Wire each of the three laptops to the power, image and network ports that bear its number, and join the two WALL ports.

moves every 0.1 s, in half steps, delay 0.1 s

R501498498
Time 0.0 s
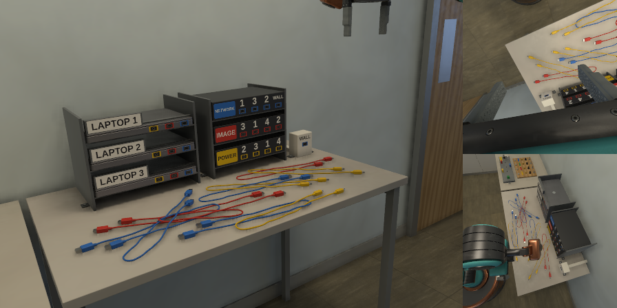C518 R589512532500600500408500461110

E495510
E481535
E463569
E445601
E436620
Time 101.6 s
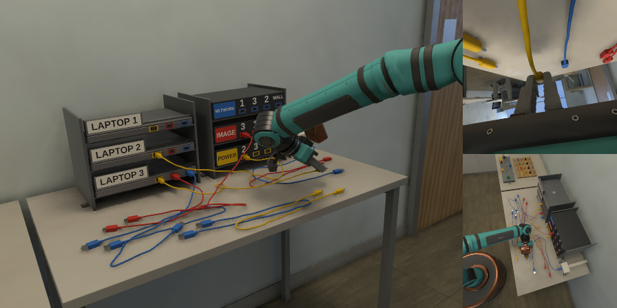C518 R563610541570564531460500592012

R459454540500430500500
R445458549500416500500
R434468556502406501500
R427476558501402501500
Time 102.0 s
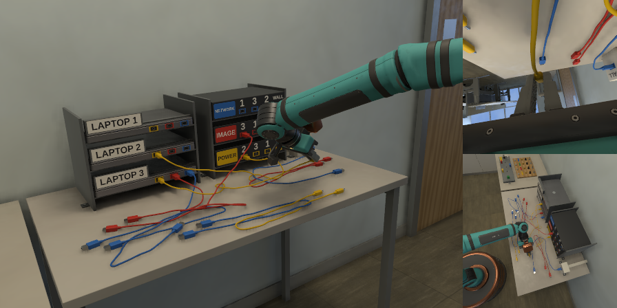C518 R558603546558564551434500575012

R422484560501402502500
R420490560501404502500
R418496560501404502500
R418502559503406501500
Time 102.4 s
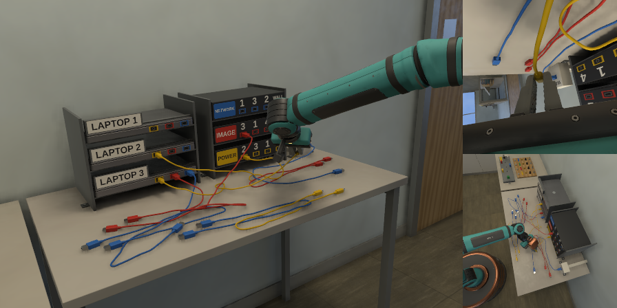C518 R546600556525564572405501532012

R419508556502408502500
R419512555502412502500
R426518553500422502500
R438518551501434504500
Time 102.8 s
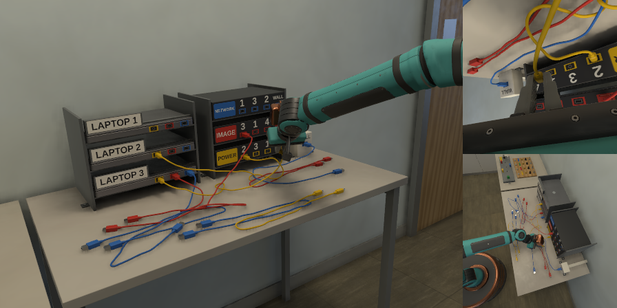C518 R532601565487564575402501482012

R453518544501450502500
R463516537503464503500
R474516530501478503500
R480514523501488503500
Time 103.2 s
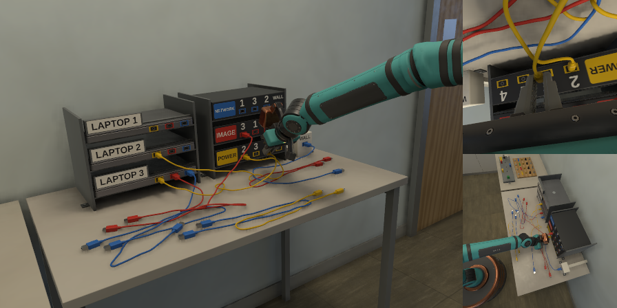C518 R523604573463564567412501452012

R491510516
R496504507
hold
hold
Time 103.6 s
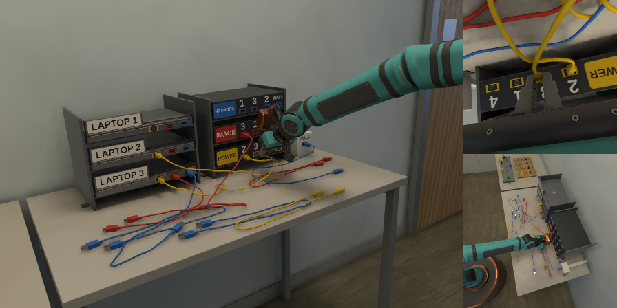C518 R521607576459564566415500447012

hold
hold
R498504503497500498500
R495510508495500497500
R492510514
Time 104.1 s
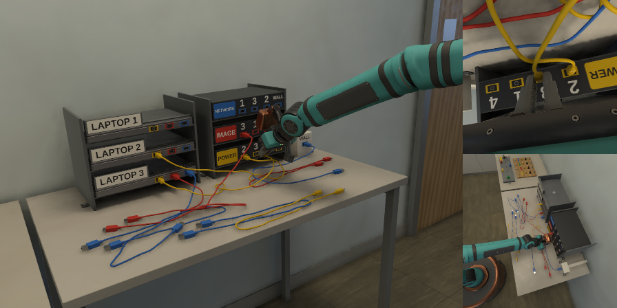C518 R521607576460564565415500447012

R491506515
R491500515
R491496515
R491498515
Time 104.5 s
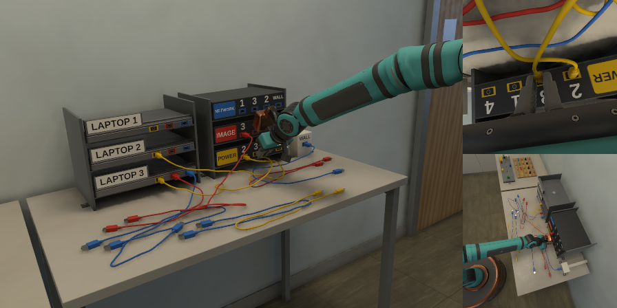C518 R519609579460566564415500447012

R491498518
R489498521
R488498523
R488500519
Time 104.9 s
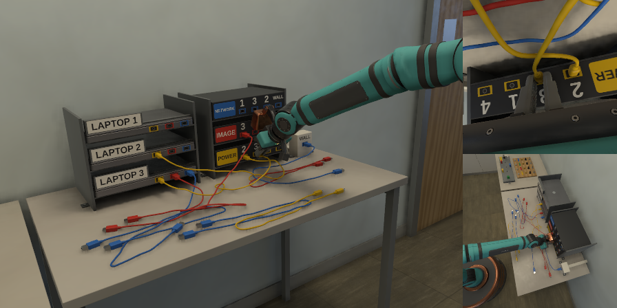C518 R517608581460566564415500447012

hold
R495498508
R499498502
R503498499
R504498498
